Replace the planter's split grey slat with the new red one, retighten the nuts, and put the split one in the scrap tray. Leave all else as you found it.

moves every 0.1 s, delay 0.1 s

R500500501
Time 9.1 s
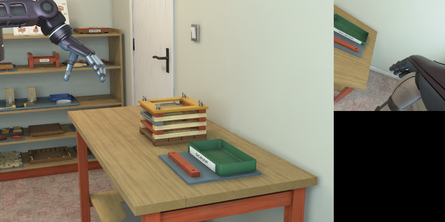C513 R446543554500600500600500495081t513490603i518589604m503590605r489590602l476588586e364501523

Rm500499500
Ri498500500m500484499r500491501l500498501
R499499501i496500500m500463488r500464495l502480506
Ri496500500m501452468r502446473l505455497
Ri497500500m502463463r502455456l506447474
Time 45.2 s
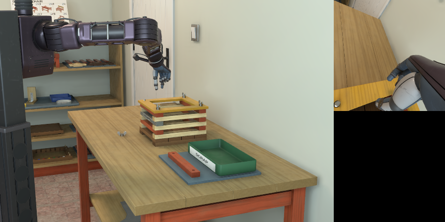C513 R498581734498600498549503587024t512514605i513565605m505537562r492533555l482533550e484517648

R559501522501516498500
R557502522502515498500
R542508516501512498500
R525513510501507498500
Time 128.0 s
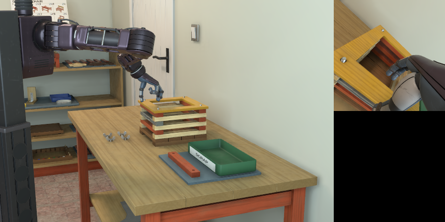C513 R486589706499600500595501532056t513505605i520573605m505573605r491534556l482533550e481526634

hold
hold
hold
R499505500
R499511500t500503500i500495500m500495500
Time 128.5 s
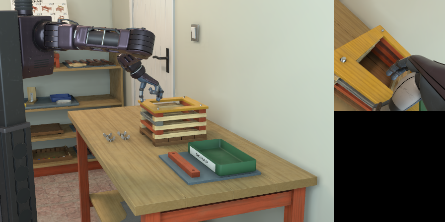C513 R486589705500600500595500533056t513505605i520573605m505573605r491534556l482533550e481526634

R499515500
R499514500t500503500i500495500m500495500
R499509500t500503500i500495500m500495500
Rt500503500i500495500m500495500
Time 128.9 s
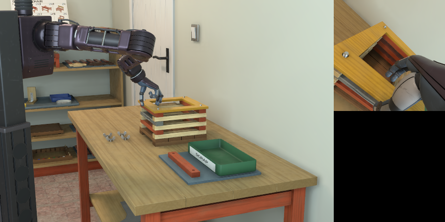C513 R486594705500600500595500533049t513507605i520569605m505569605r491534556l482533550e481527635

Rt500503500i500495500m500495500
Rt500504500i500495500m500495500
R499500501t500504500i500495500m501500500
Rt500504500i500499500m500501500
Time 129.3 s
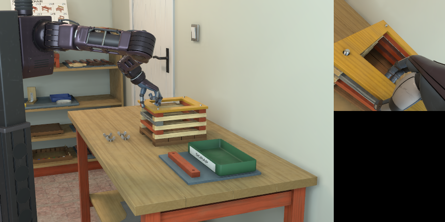C513 R486595705500600500595500533040t513511605i520564605m505564605r491534556l482533550e481528636

Rt500501500
Rt501515497i499492498m500491498r500500499l500500499
Rt503531491i498483496m500483495r500500497l501500498
Rt504541483i498477493m499478492
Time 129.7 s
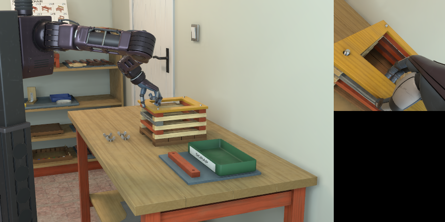C513 R486595705500600500595500533036t513514605i520562605m505563605r492534555l482533550e481528636

R499499500m499480492l501500498
Rt504541482i497477492m499479491r500500498l501500498
Rr500500498
R499497500r500500498l500500498
R499492500
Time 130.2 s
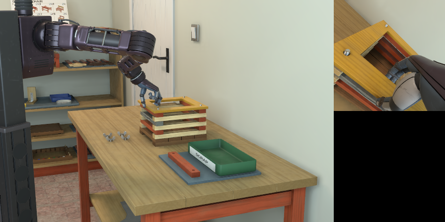C513 R486595705500600500594500533033t512515604i519561605m505562605r492533552l483533547e481528636

R499484501r500500498l500500498
R499475501
R499472500
R499475500t505540483m499478491r500501498l500501499e499490496
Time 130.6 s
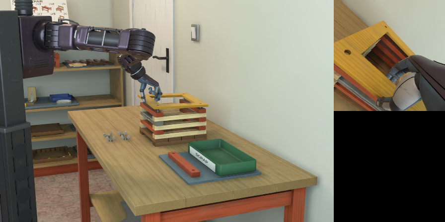C513 R486588706500600500595500533033t512516604i518562605m505562605r492533550l482533545e481526634

R499483500e500490497
Re501491499
R499497500
hold
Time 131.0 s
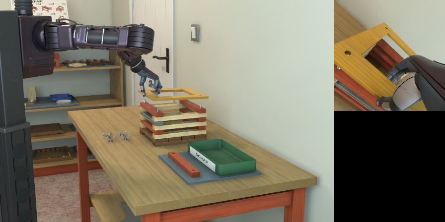C513 R486583705500600500595500533033t513515604i518562605m504561605r492534548l482534544e480523633

Rr500501499l500501499
R499499502
R497500508
R495500517e506495520
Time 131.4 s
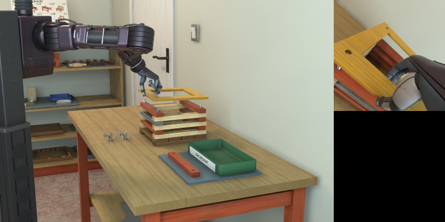C513 R486583706500600500595500533033t513515604i518562605m504561605r492535548l482535543e480522633

R492501531
R489501545500499499500r499501499
R486504554e506482566
R485503559500499498500e500474574
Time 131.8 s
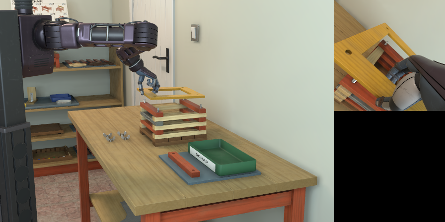C513 R483584718500600500594500533033t513515604i518562605m504561605r492535547l482535543e483520646

R485502559e493476572
R485501559501499498500t503540483e486479569
R486502557e483490561
R485502558e480497557
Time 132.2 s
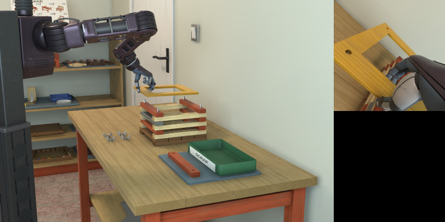C513 R479585741501600500594499534033t513515604i518562605m504561605r491536547l482535543e482512674

R485504557501499499500
R486509553
R489521541
R492535527500499499500
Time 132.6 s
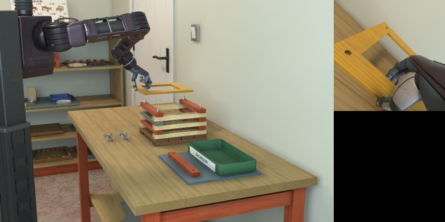C513 R474588762502600500594499535033t512515604i518562605m504561605r491536547l482535543e474513695

R495549516
R497556509
R497560506501500499500
R498558504
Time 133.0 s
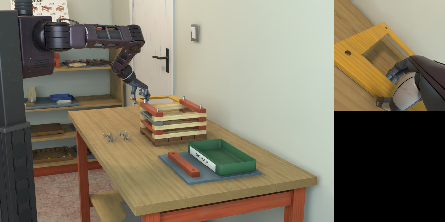C513 R472607769502600500593499536033t512515604i518562605m504561605r491536547l482535543e468526705

R498553503e483538508
R499545501e483532508
R499531499t503540483i500476493
R499518498t501532490i500482496m500483494
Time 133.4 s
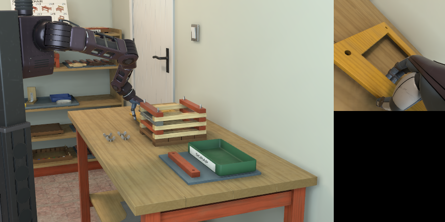C513 R472626771502600500593498536033t512515604i518562605m504561605r491536547l482535543e462541709

R499507499t500511498i500494499m500494498
Rt501499500i498502500m500501500
R499501499t502497500i498504500m500503500
Rt502495500i499505500m499504500
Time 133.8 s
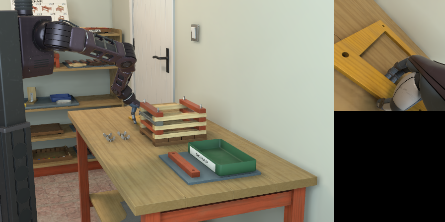C513 R472629771502600500593498536037t510514604i519563606m505564606r491536547l482535543e460544709

Rt502485499i499515499m500513499r500500503l500500502
Rt503485499i501512499r500499503l500499503
Rt502487500i501505500m501506500r500498506l501498505
Rt502493500m501500500r500499503l500499503
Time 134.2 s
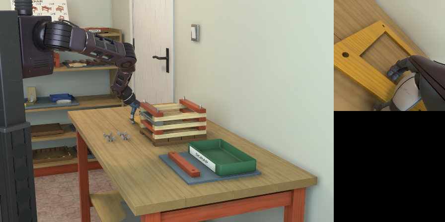C513 R472629771502600500593498536060t513503604i519576605m504575605r491535549l481534545e460544709

Rt501497500l500500503
Rt501499500i501499500r500500502l500500501
Rt500503501i501499500m500498500r500500503l501499502
Rt500517501i500493500m500493499r500500502l501500501
Rt500529498i499488499m500487498r500500498l501500498
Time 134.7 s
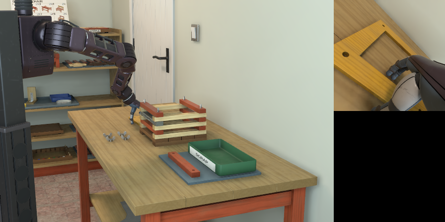C513 R472629771502600500593498536061t514500604i520573605m505574605r491534553l482533549e460544709

R500499500t501530497i499488499m500488498
R500495500t499497500i500506500m500506501r500500501l500500501
R500491500t499487500i501510500m500510501r500499503l500500501
R499488500t499484500i501511500m500510501r500500503
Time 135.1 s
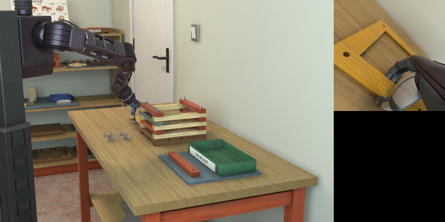C513 R472629770502600500593498536037t513516604i519566605m505566605r491534552l482533547e460544709

R499490499t500493499i500504500m500504500l500500501
Rt500499500i500500501m500499500
Ri500498500m500498500
R499499500
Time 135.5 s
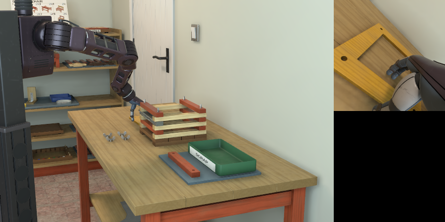C513 R472625770502600500593498536059t512503604i520575606m505575605r491534555l482533549e462541708

hold
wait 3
R498499499
hold
hold
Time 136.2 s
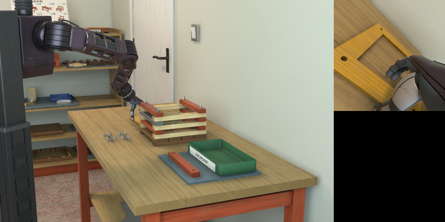C513 R472625770502600500593498536056t512504605i520574605m505574605r491534555l482533550e462541708

hold
Ri500501500
Rt500497500i499505501m500503500r500499504l501500501
Rt500491500i499510500m499508500r500501521l501498513
Rt500487499i498511500m499513500r498523543l499508532
Rt501488498i498510498m498513500r498545543l495535540
Rr497554526l493552526
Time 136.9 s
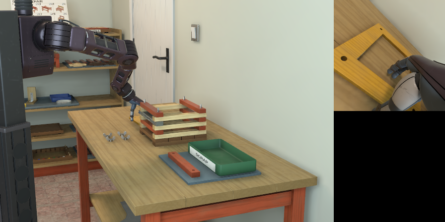C513 R472625770502600500593498536072t512497605i519583606m505581606r491534576l483531563e462541708

Rr500534507l495545507
Rr501516499l498527494
Rt500499500i500501500r501508499l500510495
Rl500506497
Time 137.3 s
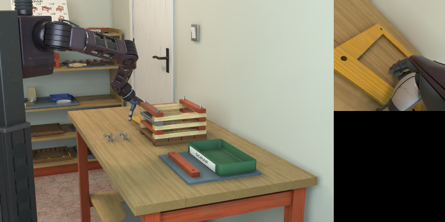C513 R472625770502600500593498536081t513490603i517589604m503589606r489584603l476582589e462541708

R499498500
R499491499
R499480497t500508501i500496501m500496499r500495500l500496502
R502467487t500517501i500488501m500489499r500488500l500491504e518472488
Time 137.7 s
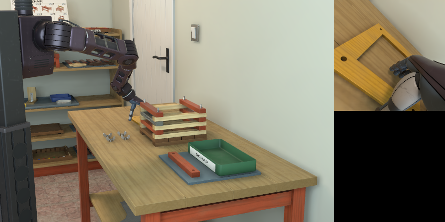C513 R472624770502600500593498536081t513489603i517589604m503589606r490590602l476587586e462541708

R504456476i500487501m500488500e526463478
R507450467500500501500t500513500i500488500m500487500r500490499l500494503e529460471
R508448464i500490500m500489500r500489500l501491502e528459465
R508448464499501501500t500507500i500498500m500498500r500493500l501494502
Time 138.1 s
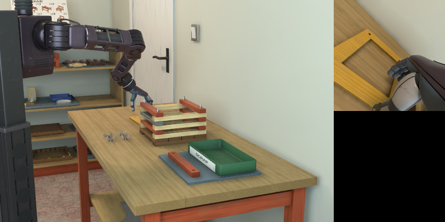C513 R474609763502600501593497536058t513506604i517576605m503577605r490578602l476579590e471529701

R508449463t501520498i500491500m500496500r500494500l500494501
R508456459t500505500i500499500m500499500l500498500
R510466454t500511499i500493500m500495500
R512480448499501501500t499490501i500501500m500498500e515486446
